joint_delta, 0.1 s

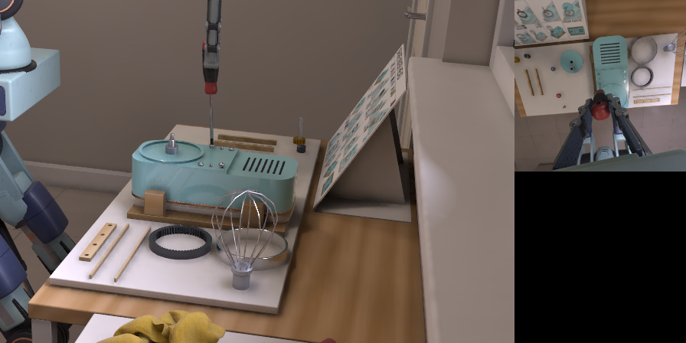R joints -27 15 -37 108 10 61 158, 456 -36 1025, -1 0 -100, 14 -99 0, 31. Torso joints 329. Base. Camera 685 -1514 1366, -8 93 -35, 99 11 6

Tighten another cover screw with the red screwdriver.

R497493500498493504497491
